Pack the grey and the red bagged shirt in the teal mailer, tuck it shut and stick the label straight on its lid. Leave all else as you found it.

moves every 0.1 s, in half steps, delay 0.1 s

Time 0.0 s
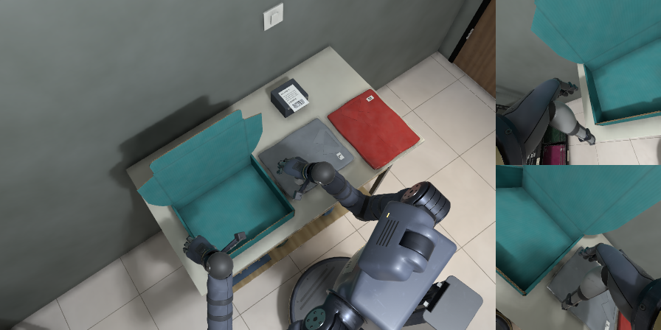C565 R515843390500600500426500567096t515488623i521606624m504606625r487607622l472604602e580859367 L443829323500600500574500433096t515512623i521394624m504394625r487393622l472396602e461823237

hold
R500494500 L500494500
R500482500e500482500 L500482500e500482500
R500464500e500464500 L500464500e500464500
R502452500e498456502 L502452500e498456502
R502450500e490458494 L502450500e498456504
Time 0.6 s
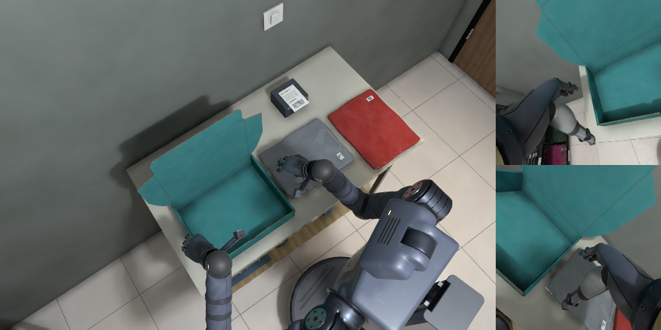C565 R515837390500600500426500567096t515488623i521606624m504606625r487607622l472604602e580855367 L443823322500600500574500433096t515512623i521394624m504394625r487393622l472396602e461819238

R500456500e494458496 L500456500e500458502
R500460500e498460496 L500460500e500460500
R500466500e508462504 L500466500e502462496
R500480498e514472503 L500480500e504472494
hold
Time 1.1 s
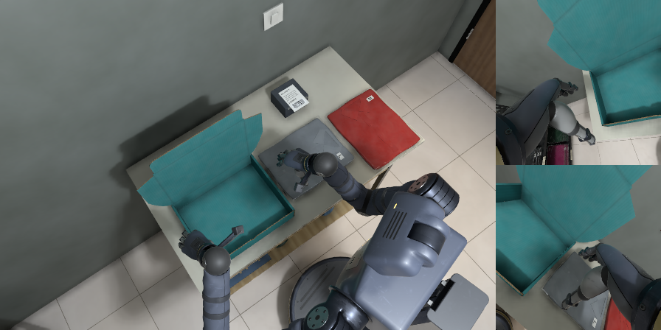C565 R515826390500600500426500567096t515488623i521606624m504606625r487607622l472604602e579843367 L443812322500600500574500433096t515512623i521394624m504394625r487393622l472396602e461807238

hold
L500500500
hold
hold
R502502504
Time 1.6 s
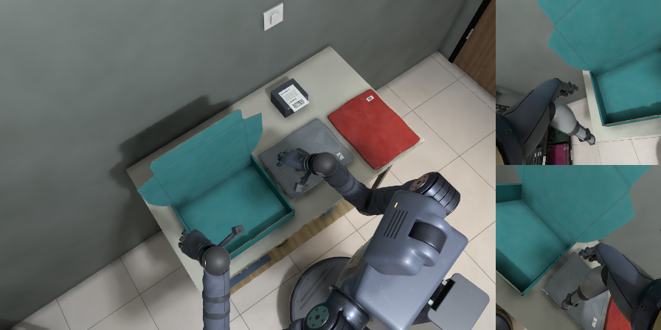C565 R515826389500600500426500567096t515488623i521606624m504606625r487607622l472604602e580842366 L443812322500600500574500433096t515512623i521394624m504394625r487393622l472396602e461806237

R501508518500498496500
R502520542502494490500
R505530570503492486500
R512538599503490482500
R524542623501488482500
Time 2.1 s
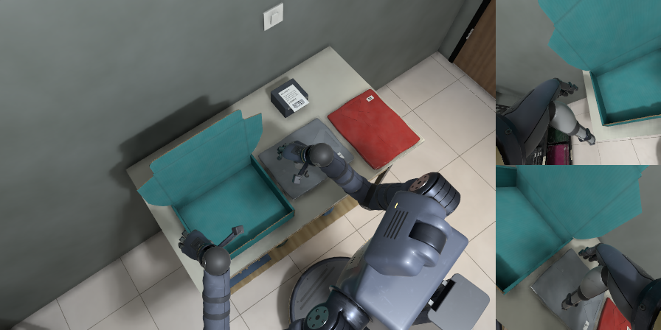C565 R516831401508600501423506563096t515488623i521606624m504606625r487607622l472604602e583841371 L443812322500600500574500433096t515512623i521394624m504394625r487393622l472396602e461806238

R539542641497488484500
R554536656494490488500
R570526663494492494500
R582512663496494502500
R589498653496496510500
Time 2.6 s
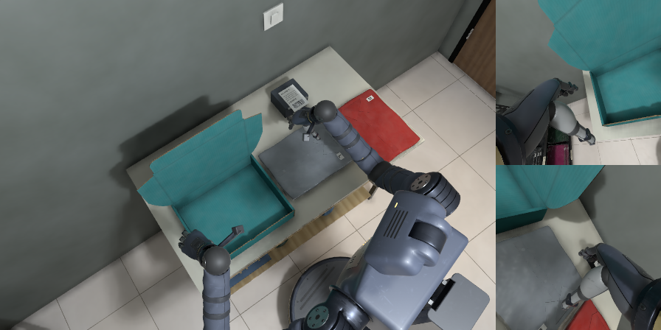C565 R531841442520598498418518555096t515488623i521606624m504606625r487607622l472604602e593834389 L443812323500600500574500433096t515512623i521394624m504394625r487393622l472396602e461806237

R591486637497498514500
R586478619501500516500
R577476597503502516500
R560478570503502514500
R540484545502502510500
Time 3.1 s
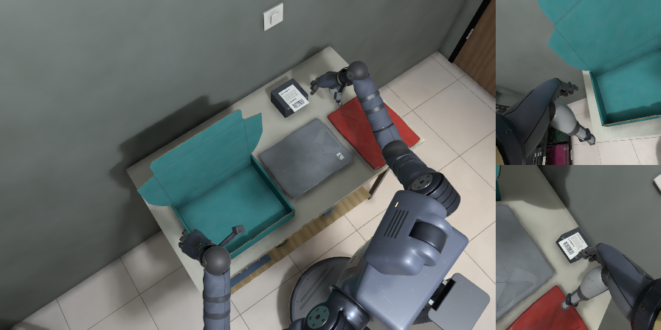C565 R553837475507600497416507554096t515488623i521606624m504606625r487607622l472604602e604823403 L443812323500600500574500433096t515512623i521394624m504394625r487393622l472396602e461806237

R519490521502502506500
R506496506
hold
hold
hold
B498500497
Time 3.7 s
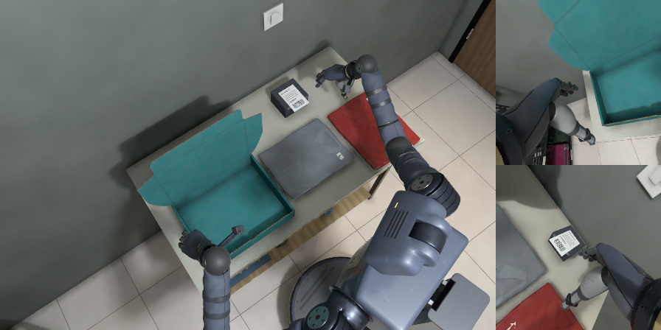C565 R557835479503600498416503555096t515488623i521606624m504606625r487607622l472604602e607821406 L443812322500600500574500433096t515512623i521394624m504394625r487393622l472396602e461806238

B492500488
B482500474
R508498498 L506496498 B473501460
L510494498 B465502448
R510496496 B458502439
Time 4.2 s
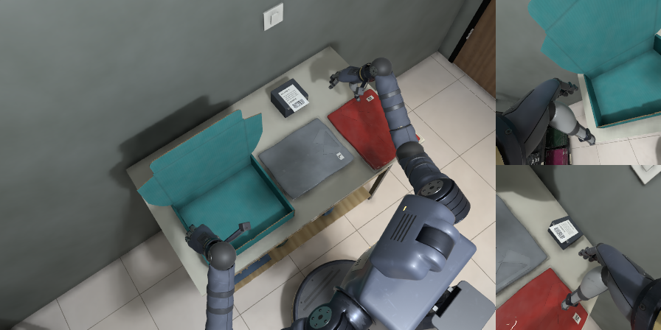C565 R575835476503600498420504560096t515488623i521606624m504606625r487607622l472604602e620821399 L450812328500600500569500428096t515512623i521394624m504394625r487393622l472396602e463806241

B453503434
R500498496 B450503429
L500500498 B450503428
R500498498 B451503431
B454503435
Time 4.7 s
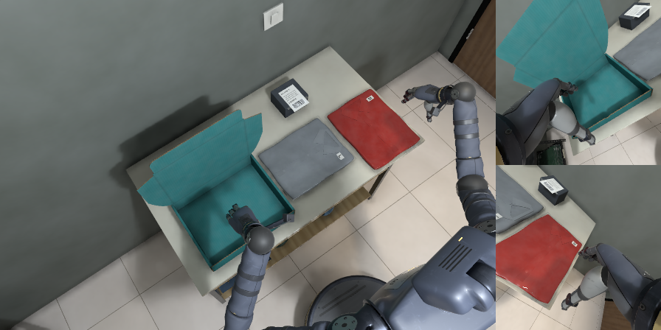C565 R641835451502600497439503579096t515488623i521606624m504606625r487607622l472604602e664821365 L482812340500600500549500413096t515512623i521394624m504394625r487393622l472396602e471806254

B459502442
B467502453
R494500502 L494502500 B475501464
B484501478
R494502506
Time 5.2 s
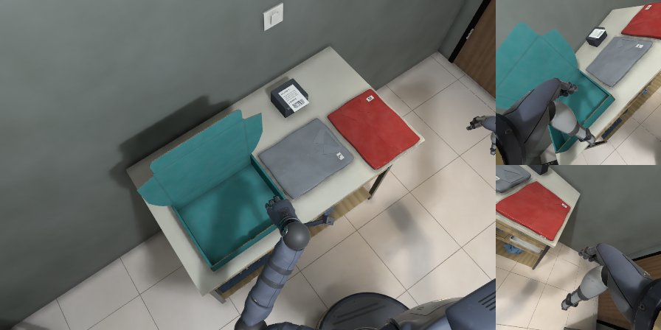C565 R687835419501600497456503590096t515488623i521606624m504606625r487607622l472604602e691821331 L509811343500600500529500404096t515512623i521394624m504394625r487393622l472396602e480806262

R494502506 L494502504 B500501505
R494502506 B501501516
B500501528
R498496498 L500500494 B500501539
B500501548
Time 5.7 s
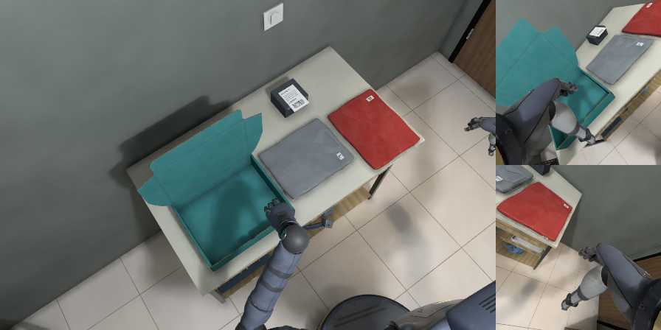C565 R681835421501600497454503588096t515488623i521606624m504606625r487607622l472604602e689821332 L505812340500600500532500405096t515512623i521394624m504394625r487393622l472396602e480806256

R496500500 L498500498 B500501556
R496502502 L496500500 B500501564
B500501570
B500501573
B499501576
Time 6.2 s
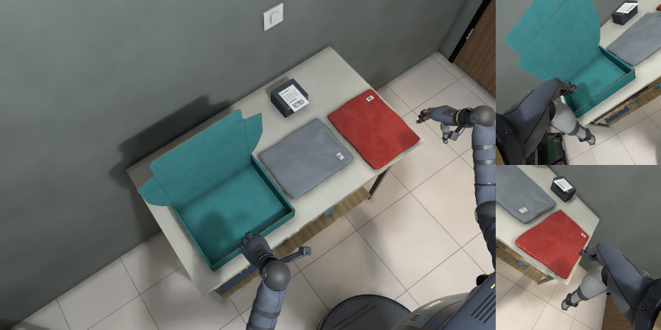C565 R639835433502600497435503576096t515488623i521606624m504606625r487607622l472604602e666821348 L486812313500600500553500415096t515512623i521394624m504394625r487393622l472396602e480806226

R500498498 L500500498 B499501577
B500501576
B500501573
B499501568
B499501563
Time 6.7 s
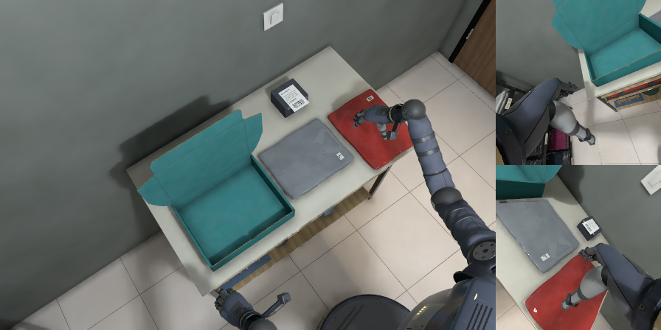C565 R583835433503600498416503554096t515488623i521606624m504606625r487607622l472604602e634821360 L472812275500600500575500434096t515512623i521394624m504394625r487393622l472396602e491806190

B500501556
B500501546
R502500502 L500500502 B499501536
L502500504 B499501526
R506500502 B499501515
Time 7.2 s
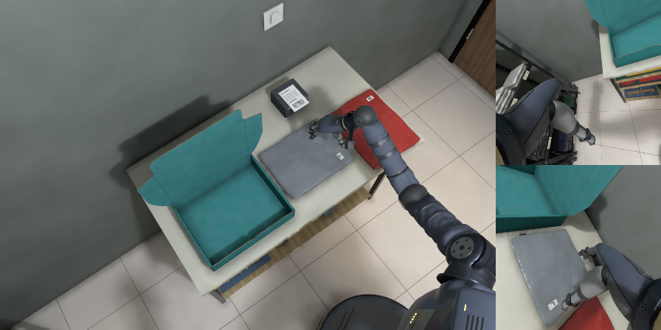C565 R546835424503600499407504536096t515488623i521606624m504606625r487607622l472604602e611821363 L468812247500600500587500450096t515512623i521394624m504394625r487393622l472396602e504806167

R506500502 L502498504 B501501502
B509501488
B522500471
R496504504 B534499450
L492506510 B544498434
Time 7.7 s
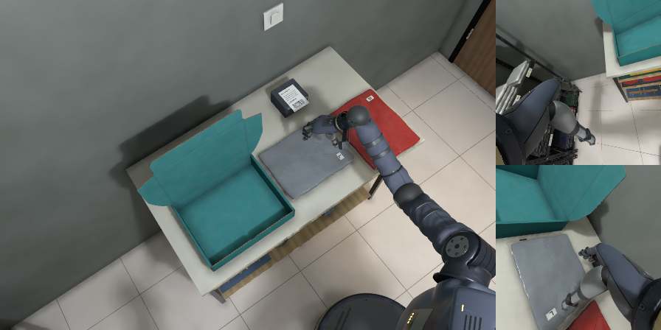C565 R543834425503600499407503536096t515488623i521606624m504606625r487607622l472604602e607821365 L466811248499600501587501451096t515512623i521394624m504394625r487393622l472396602e500806169

R500508508 B551497426
B554496421
L502498502 B554495422
B551495428
B545496438
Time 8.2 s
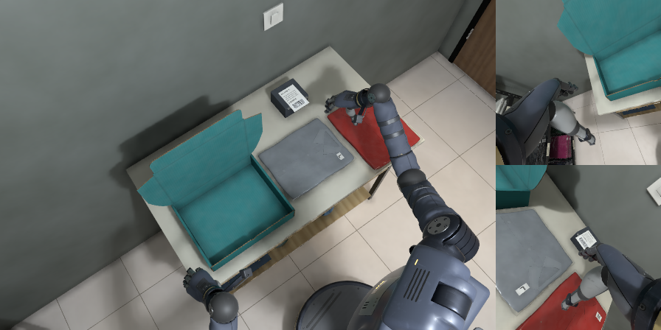C565 R567835453503600498418503557096t515488623i521606624m504606625r487607622l472604602e614821377 L447812300500600500572500431096t515512623i521394624m504394625r487393622l472396602e463806214

B536497452
R500496496 B525497467
R500494494 B512498483
R500494494 L502496490
R498494492
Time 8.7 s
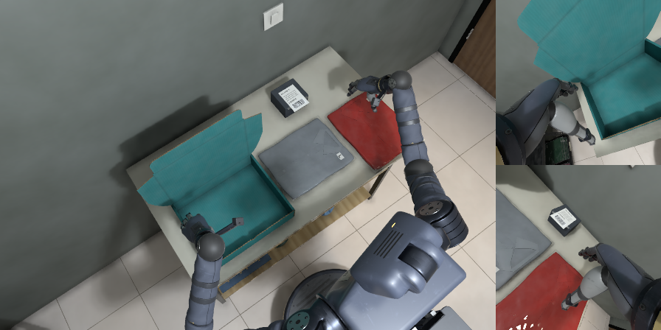C565 R585836466502600497428504570096t515488623i521606624m504606625r487607622l472604602e620821383 L444812335500600499560499420096t515512623i521394624m504394625r487393622l472396602e445806247

R498496496
hold
hold
hold
hold
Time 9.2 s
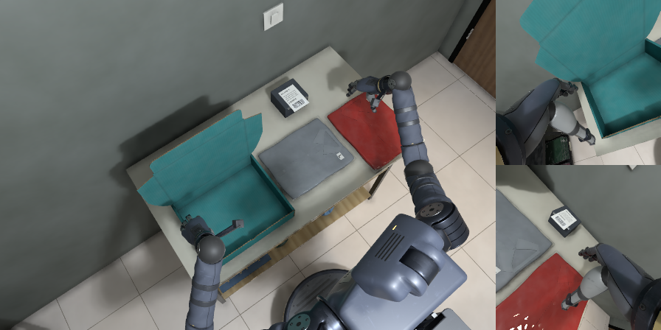C565 R584835466502600497428503569096t515488623i521606624m504606625r487607622l472604602e620821384 L443812333500600500561500420096t515512623i521394624m504394625r487393622l472396602e445806246

hold
L500500498
R500502504t500502501i500498501m500498500r500498500l500499501 B500500500
R503522528496514496500t500505501m500499500 L500500502
R504546558490532492500t500509502i500496501m500498500
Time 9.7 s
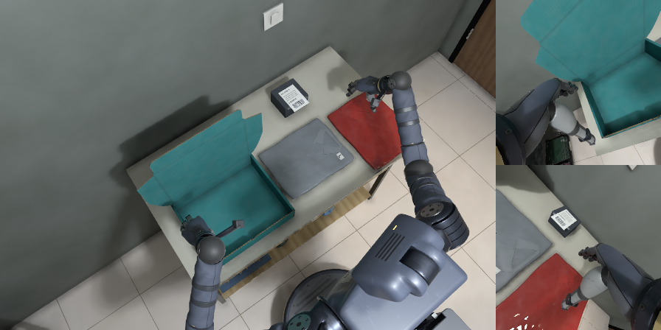C565 R584835466502600498428503569096t515488623i521605624m504606625r487606622l472604602e620821384 L444812332500600500561500421096t515512623i521394624m504394625r487393622l472396602e445806246

R499562574486540490500t500506502
R493564574484542489500t500499500i500501500m500500501r500501500l500501500
R492544548490528492500t500493498i500504499m500502500r500502500l500501499
R495516518t500493498
R500500502502502498500
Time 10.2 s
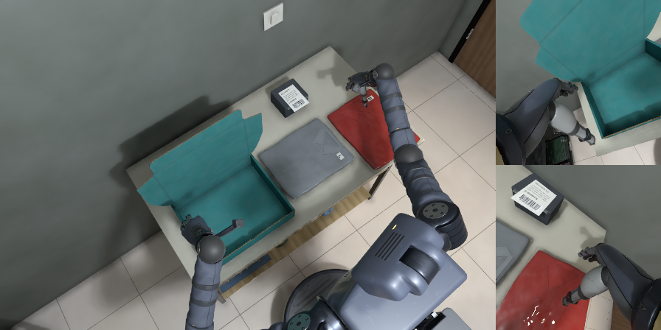C565 R584849481508598484453518587096t515493624i521604625m504605626r487606622l472603603e609811393 L443812333500600500561500421096t515512623i521394624m504394625r487393622l472396602e445806246

R502498498
R500504500 L500500498
R496532502 L482500489
R492564504500498500500 L461500475
R490576502 L451500466
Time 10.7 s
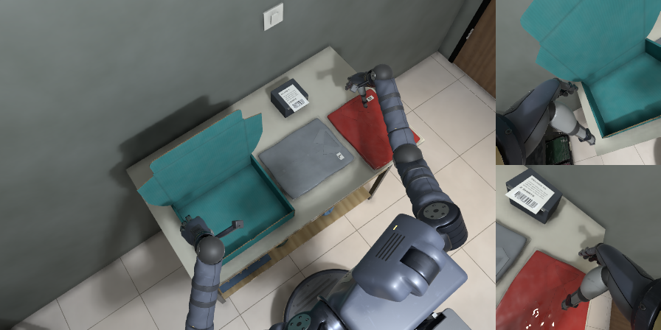C565 R584852482508598485454517587096t515488623i521606624m504606625r487607622l473601604e609811393 L442812332500600500561500420096t515512623i521394624m504394625r487393622l472396602e445805244

R492570502 L449500464
R496560500 L449500464
R500550500 L451500466
R513530482 L469498479
R527510461 L490498492
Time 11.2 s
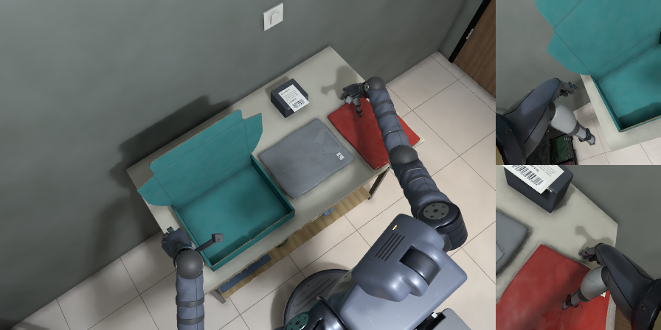C565 R582870482508598484453518587096t515488623i521606624m504606625r487607622l473601604e605811392 L428812322500600500561500420096t515512623i521394624m504394625r487393622l472396602e446800231

R538500449 L500500498
R540498447
R532498457
R519498471
R502492492
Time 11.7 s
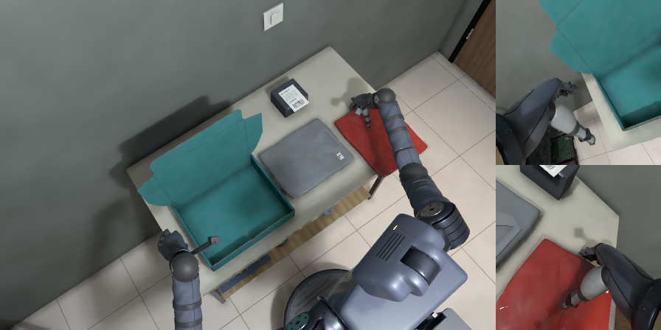C565 R591871470508599485453517587096t515488623i521606624m504607625r487607621l473601604e617825381 L427812321500600500561500420096t515512623i521394624m504394625r487393622l472396602e446800230

R490480514t500502501i500497501m500496500r500496500l499502499
R489456516
R498438502t500505501m500498500r500498500l500499500
R521450471512498506500t500502501i500497501m500499500r500497500
R546480438523496517500t500512503i500492502m500496501r500495500l500498501
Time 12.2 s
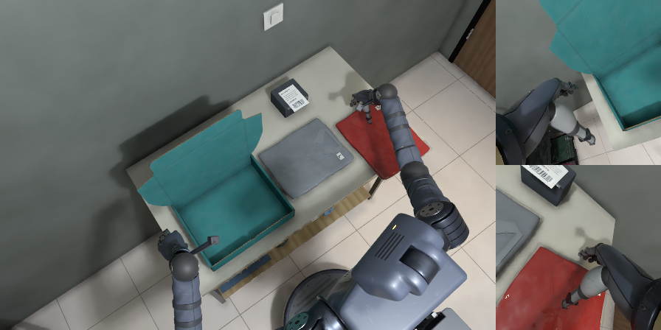C565 R590862471509598485453517587096t515490624i521603625m504603625r488603622l472601604e617823382 L427812321500600500561500421096t515512623i521394624m504394625r487393622l472396602e446800230

R561498418529496521500t500505500i500495500m500495500e570572380
R565500414531496521500t500503500m500495500r500495500l499499501e561562370
R563502414531496519500i500499499m500496500r500496500e551548366
R561502416531496519500t500501499i500497500m500495500r500495500l500497501
R561502418531496521500t500503500i500495500m500495500r500496500
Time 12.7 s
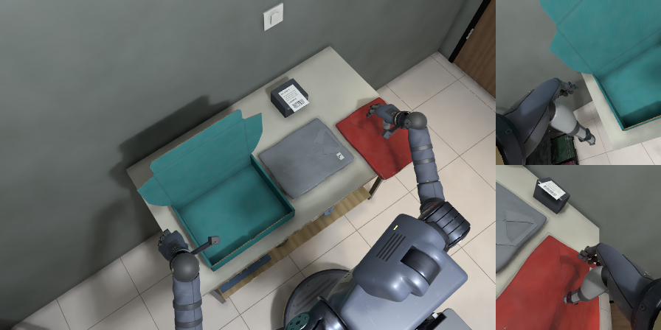C565 R604859452492599512450485585086t515497625i521597625m504598625r488597622l472596606e634839352 L427812321500600500561500420096t515512623i521394624m504394625r487393622l472396602e446800230

R563502418531496521500t500504500m500496500r500495500
R565504416531498519500t500505500i500496500m500495500r500496500l500497501
R563504416533498519500i500496500m500495500r500495500l500495502
R561504418533496521500t500504500i500495500m500495500r500496500e522480387
R563506418531496521500t500504500i500496500m500495500r500495500l500495501e507480404
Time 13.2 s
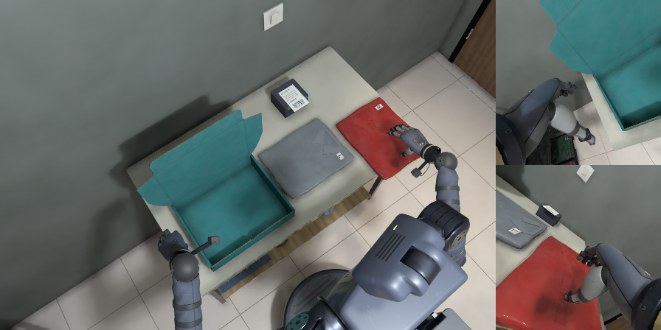C565 R620859430473587541453451574073t515503625i521591626m504590625r488590621l472592608e640841317 L427812321500600500561500421096t515512623i521394624m504394625r487393622l472396602e446800230

R567506418531498521500t500504500i500496500m500495500r500495500l500496500
R565504422531498519500t500504500i500496500m500496500
R542504447522500513500t500504500
R517504481t500506500i500497500m500498500
Rt501515499i500492500m500495499
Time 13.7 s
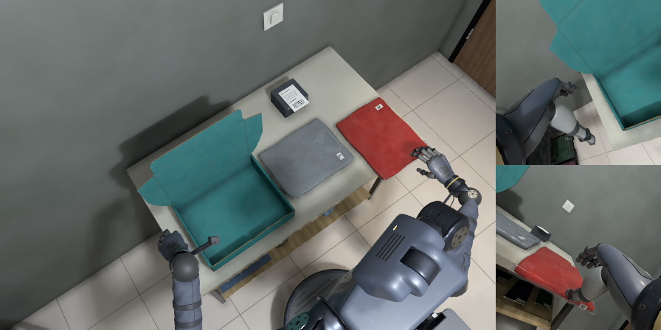C565 R634859411459567561462426555061t515508625i521584625m504584625r488584621l473586609e635839298 L427812321500600500561500420096t515512623i521394624m504394625r487393622l472396602e446800230

R502502500t500502500i500499500m500499500
R502502498500500502500r500499500l500499500
R500520498510500506500i500503500m500501500
R498544498520500513500t500498500i500500499m500499500r500498500l500498500
R498556500525500517500i500499500
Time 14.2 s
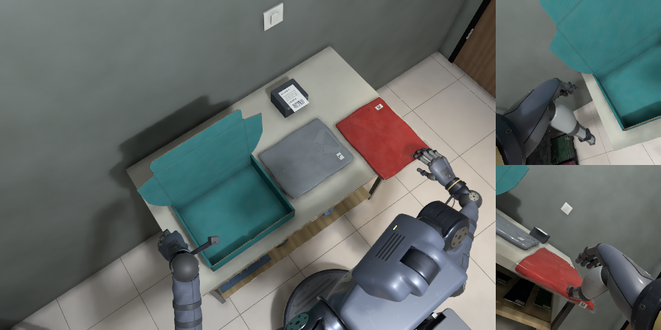C565 R635861410457564564464423553055t515513625i521582625m504582625r488583621l472585609e633840299 L427812321500600500561500421096t515512623i521394624m504394625r487393622l472396602e446800230

R498556500525502519500t500502500i500498500m500498500r500498500l500497500
R492550506523502517500t500506500i500497501r500497500
R485542515520500513500t500501500i500498500m500498500r500498500l500497500
R481526525512500506500t500505500i500497500r500496500l500497500
R479512533t501516497i500491498m500494499r500495500l500495500
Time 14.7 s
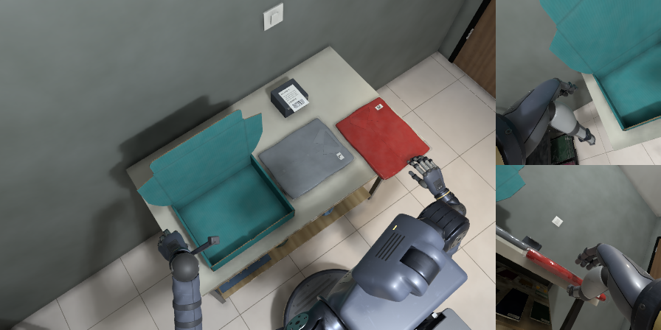C565 R633874412449541576477409534049t515516625i521579626m504580625r488580622l472582609e624846312 L427812321500600500561500421096t515512623i521394624m504394625r487393622l472396602e446800230

R477506535t500504500i500496500m500495500
R477504533t501510498i500493499m500496499
R485504521t499494501i500501501m500499501
hold
hold
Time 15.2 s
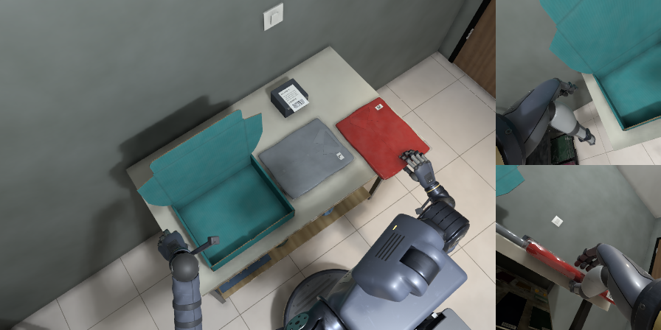C565 R627876420449539577478408532033t516525623i521572625m504574625r488575622l472577609e621847319 L427812321500600500561500421096t515512623i521394624m504394625r487393622l472396602e446800230

Rt500501500i500498500m500497500r500498500l500496500
Rt500511500i500489500m500489500r500489500l500488500
Rt500512500i500488500m500487500r500488500l500487500
Rt500511500i500489500m500488500r500488500l500489500
Rt501510497i500494498m500497498r500496500l500498500
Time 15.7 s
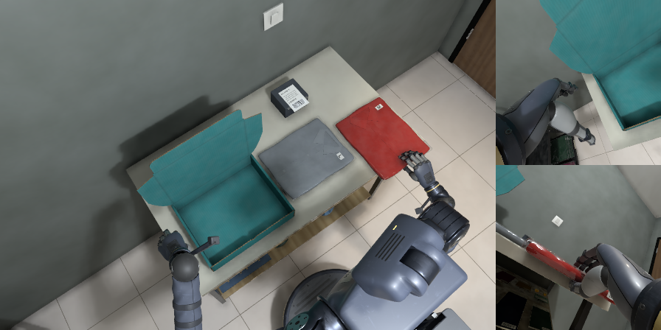C565 R627876420449539577478408532027t515525625i521568626m504568626r488567622l472567609e621847319 L427812321500600500561500421096t515512623i521394624m504394625r487393622l472396602e446800230

Rt503526491i499486495m500494496r500496499
Rt505539482i499479491m500490494r500493498
Ri499477491m500488495r500492497
Rt504537483i499475490m501485494l500498500
Rr501491497
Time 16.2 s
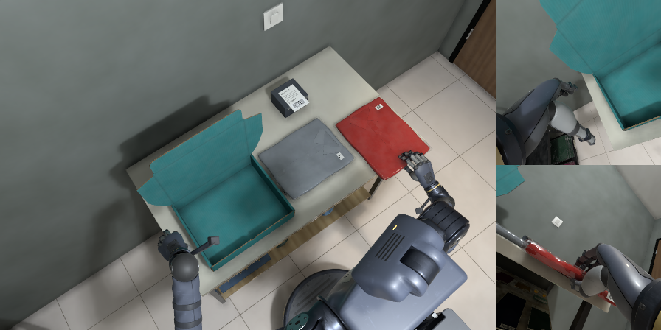C565 R627875420449538577478408531023t515530623i521567626m504568626r487566622l472565609e621847319 L427812321500600500561500421096t515512623i521394624m504394625r487393622l472396602e446800230

Rr501492497
R502502502
R498474508492500498500
R491438516488502496500e505496464
R483418523488500494500
R479410529490498494500t503535484m500488495r501495499
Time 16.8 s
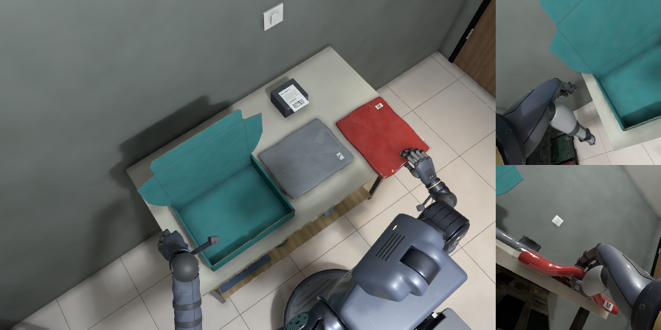C565 R626869422450543576476409535020t516531623i519566625m505566625r487564621l472563609e622847315 L427812321500600500561500421096t515512623i521394624m504394625r487393622l472396602e446800230

R473412541492498496500
R464416555492496496500
R460418563494496496500
R458420565494496496500
R458420565494494496500
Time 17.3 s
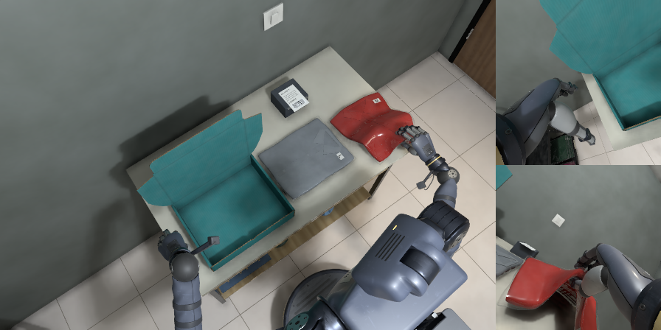C565 R618846435451552570470415542020t516531623i519566625m504566625r488564622l472563609e629845318 L427812321500600500561500421096t515512623i521394624m504394625r487393622l472396602e446800230

R460418563494492496500t501535484i501475491r500494498
R462416559494490494500e559470578
R464412557494486492500e565458588
R468408553492478490500
R472404549490474488500
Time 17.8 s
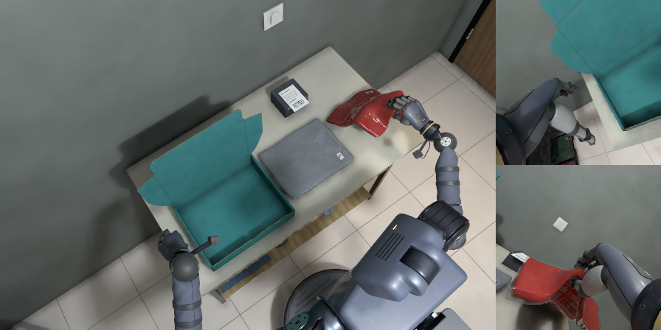C565 R606824452448560561460420545020t516531623i519566625m504565625r487563621l472563609e644838338 L427812321500600500561500421096t515512623i521394624m504394625r487393622l472396602e446800230

R477406541488470488500
R481410535490468488500
R481412529490468488500
R475416523491468486500
R462424509492468488500t500535484
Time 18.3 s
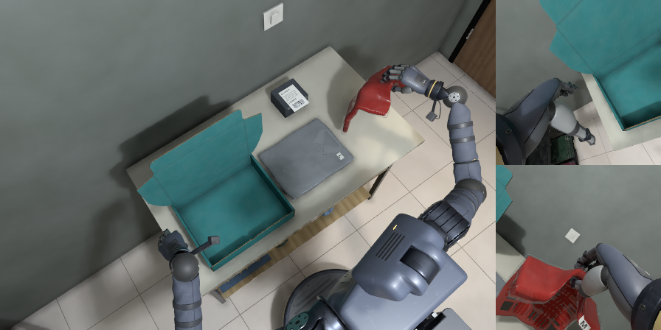C565 R599800462442572538439431538020t516531623i519566626m504565625r487563621l472563609e656816367 L427812321500600500561500421096t515512623i521394624m504394625r487393622l472396602e446800230

R444432490494468490500
R429454467496472494500
R420476447498478498500
R414490435500482500500e492506502
R414494435502484500500
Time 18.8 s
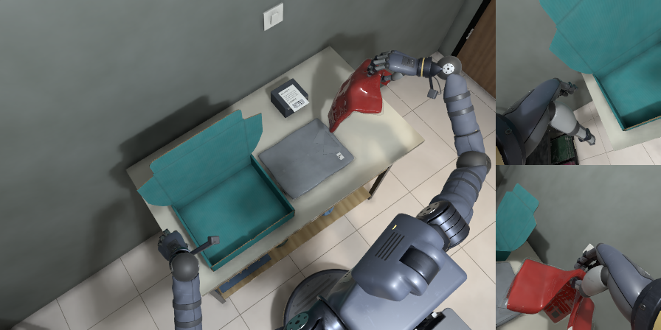C565 R583786456442580517424439523020t516530623i519566626m504565625r487563621l472563609e654801381 L427812321500600500561500421096t515512623i521394624m504394625r487393622l472396602e446800230

R416498435500486500500
R414498435500486502500
R414496435500484502500t499535484m500489496
R414496435500484500500
R416496435500484500500
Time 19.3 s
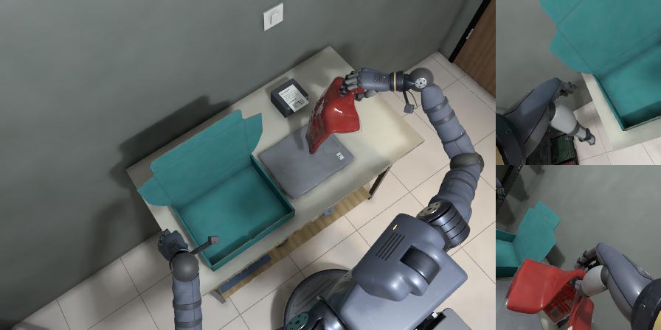C565 R559785438441580509421440511020t516530623i519566625m504565625r487563621l472563609e650803383 L427812321500600500561500421096t515512623i521394624m504394625r487393622l472396602e446800230

R416496433500484502500
R416496433500484502500
R414496435500486500500
R414496437500486500500
R416498435500484502500
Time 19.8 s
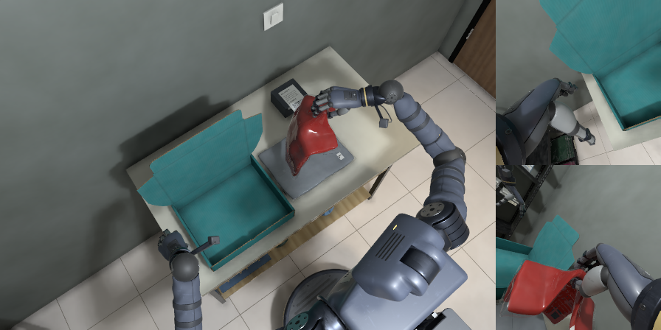C565 R535785420441581500419441499020t515530623i519566625m504565625r487564622l472563609e638806389 L427812321500600500561500421096t515512623i521394624m504394625r487393622l472396602e446800230

R416498433500484502500
R416496435500484500500
R416496437500486500500
R414496435500486500500
R414496435500484502500
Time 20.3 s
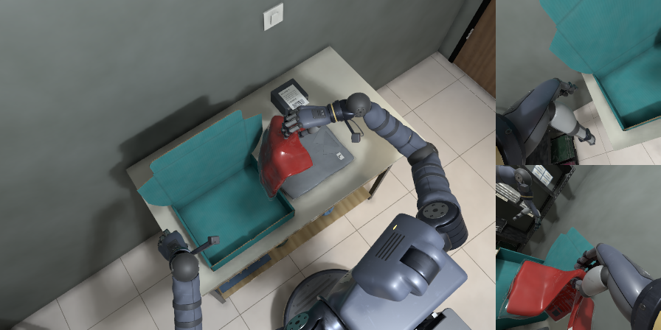C565 R511784402443581491420442487020t514530623i519566625m504565625r487564622l472563609e618808394 L427812321500600500561500421096t515512623i521394624m504394625r487393622l472396602e446800230

R416496435500484502500
R416498435500486500500
R416496435500486500500
R416496435500484502500
R416498437500484502500
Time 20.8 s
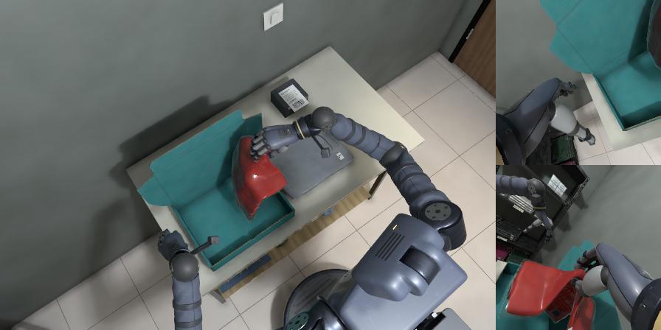C565 R487784383445582483422443475020t514530623i519566625m504565625r487564622l472563609e594807394 L427812321500600500561500421096t515512623i521394624m504394625r487393622l472396602e446800230

R416502443500484500500
R416506451500482500500
R421512461500480502500t500534484
R429516473500480502500
R433518482500478502500
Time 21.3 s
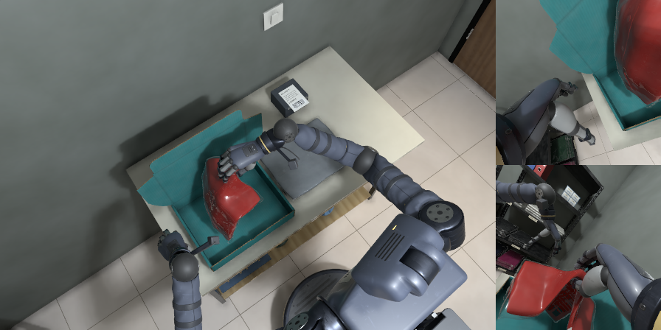C565 R464786368450582473427443462020t514530623i519566625m504565625r487564622l472563609e571803388 L427812321500600500561500421096t515512623i521394624m504394625r487393622l472396602e446800230

R434518486500478502500
R456512490500486502500
R486504496
R502498500
hold
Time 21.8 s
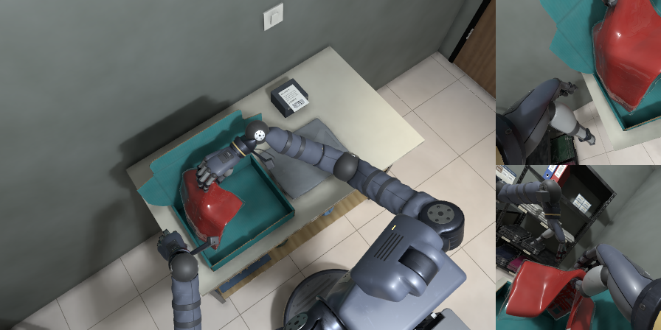C565 R450790364454582466434443451020t514530623i519566625m504565625r487564622l472563609e557798381 L426812321500600500561500421096t515512623i521394624m504394625r487393622l472396602e446800230

hold
hold
R500530502
R502558506
R504568508
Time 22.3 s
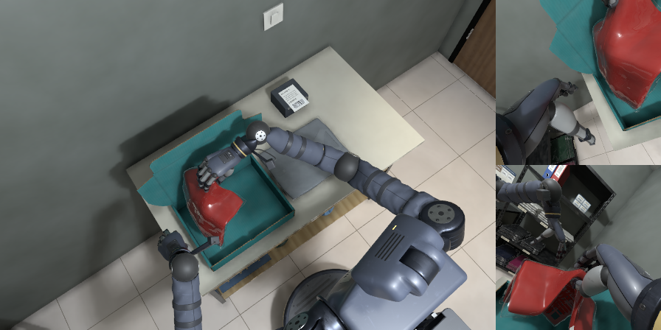C565 R450792365454582466434443452020t514530623i519566625m504565625r487564622l472563609e557799381 L427812321500600500561500421096t515512623i521394624m504394625r487393622l472396602e446800230

R506564508
R510558508
R516550509t499534485r501493497
R527538517
R541532527i501476490l501498500
